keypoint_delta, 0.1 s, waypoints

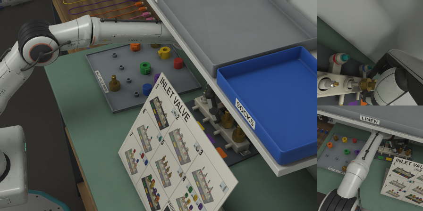R 180 1062 1099, -2 86 -51, 100 -2 -8, 23, tips 21 36 177, 22 96 178, 9 64 89, -14 60 80, -31 59 72. Base. Camera 1130, -2 68 74, 100 3 0

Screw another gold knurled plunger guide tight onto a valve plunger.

R478504504539493478545493508t500499500i500502500m500498506r500498503l501497503 B500500500
